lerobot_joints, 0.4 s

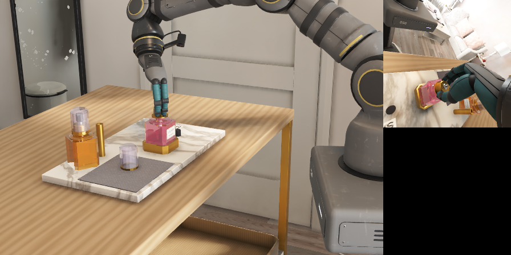R joints 34 49 12 59 19 97 -130, 487 -140 924, 0 0 -100, -24 97 0, 23, tips 12 22 104, 20 58 105, 6 57 105. Torso joints 504. Camera 304 1022 1298, 9 -94 -33, -100 -9 -2
{"j1.pos": 33.9, "j2.pos": 49.0, "j3.pos": 12.5, "j4.pos": 59.1, "j5.pos": 19.3, "j6.pos": 96.5, "j7.pos": -129.5, "grip.pos": 29, "thumb_x.pos": 12.4, "thumb_y.pos": 21.7, "thumb_z.pos": 104.4, "index_x.pos": 19.8, "index_y.pos": 57.7, "index_z.pos": 105.2, "middle_x.pos": 5.7, "middle_y.pos": 57.1, "middle_z.pos": 104.9, "t1.pos": 503.6}

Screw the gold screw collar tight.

{"j1.pos": 38.7, "j2.pos": 30.1, "j3.pos": 9.1, "j4.pos": 89.3, "j5.pos": 36.5, "j6.pos": 64.3, "j7.pos": -104.6, "grip.pos": 7, "thumb_x.pos": 13.3, "thumb_y.pos": 32.7, "thumb_z.pos": 101.4, "index_x.pos": 19.7, "index_y.pos": 51.6, "index_z.pos": 104.1, "middle_x.pos": 5.5, "middle_y.pos": 51.0, "middle_z.pos": 102.8, "t1.pos": 503.6}
